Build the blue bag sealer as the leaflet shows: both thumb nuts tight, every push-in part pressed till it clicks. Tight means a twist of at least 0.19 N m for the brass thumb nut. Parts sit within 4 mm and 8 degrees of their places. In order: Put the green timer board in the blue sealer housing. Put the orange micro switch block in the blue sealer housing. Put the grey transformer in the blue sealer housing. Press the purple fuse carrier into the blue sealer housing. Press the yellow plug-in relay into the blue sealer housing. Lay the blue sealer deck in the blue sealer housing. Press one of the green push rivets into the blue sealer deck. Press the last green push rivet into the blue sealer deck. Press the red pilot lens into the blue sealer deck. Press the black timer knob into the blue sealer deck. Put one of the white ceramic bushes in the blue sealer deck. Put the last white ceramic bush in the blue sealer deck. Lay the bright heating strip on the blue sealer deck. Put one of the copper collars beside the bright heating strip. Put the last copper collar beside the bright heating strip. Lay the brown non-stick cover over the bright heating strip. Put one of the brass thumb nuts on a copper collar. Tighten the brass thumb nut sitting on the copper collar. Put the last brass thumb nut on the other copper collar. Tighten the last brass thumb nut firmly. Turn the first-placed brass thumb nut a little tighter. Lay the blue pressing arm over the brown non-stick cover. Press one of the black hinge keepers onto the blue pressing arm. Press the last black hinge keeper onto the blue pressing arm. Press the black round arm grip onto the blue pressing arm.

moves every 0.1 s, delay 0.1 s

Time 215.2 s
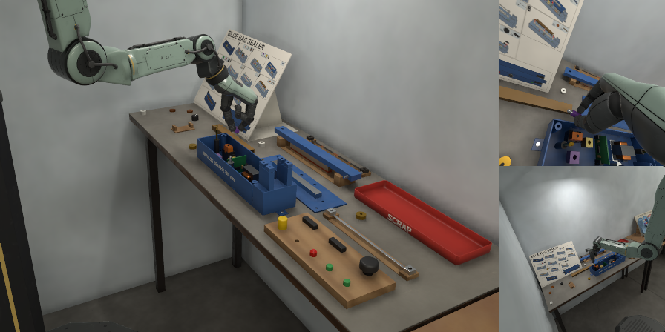C525 R493642616494600506599505516000t519543648i522568650m508553580r486550571e408575541

R488502520500519500500
R488501520500519500500t501507498
R487500520500518501500
R486501520500518501500i500494498m500500499r500500499
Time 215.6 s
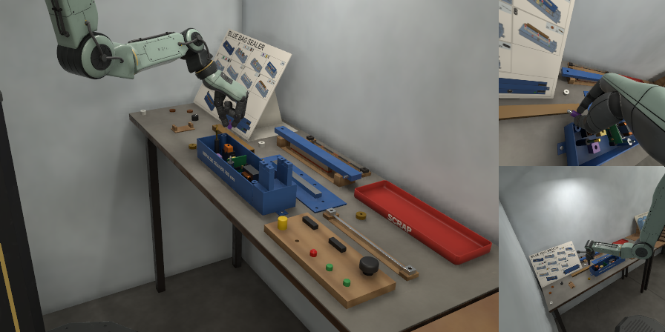C525 R487642625496600508599505487000t519544648i522568650m508553581r486550571e411574549

R486502520500519500500
R485506518500519500500t502505499i501495499m500500498
R484510516500518501500
R481514513500518501500
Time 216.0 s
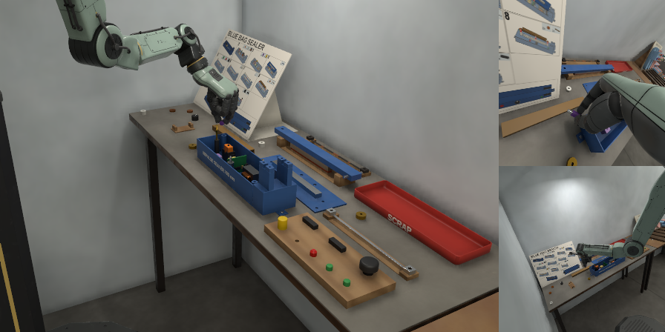C525 R481644634499600509591505459000t519544648i522568650m508553580r486550571e414571561

R479517510500518501500t501504499i500496499m500500501
R478519510500519501500t501503499i500497499m500500502r500500501
R479519510500518501500t501502499i500498499m500500503r500500503
R482517509499516501500m500500504r500499503
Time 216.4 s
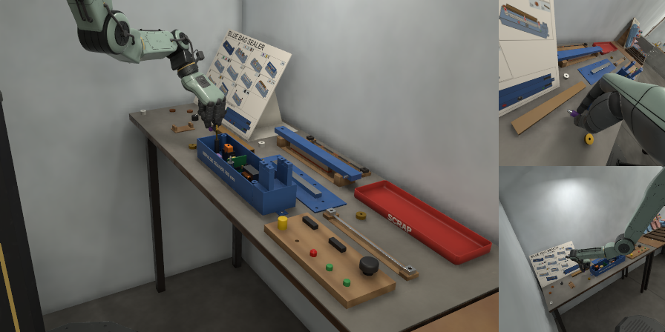C525 R472651639501600509576505435000t519544649i522569651m508553580r486550571e416566574

R486514506499513501500i500499499m500500504r500499503
R492510504500507500500i500497499r500499503
R497507501t501507499i501493498m500500501r500500501
R500506499m500500498r500501499
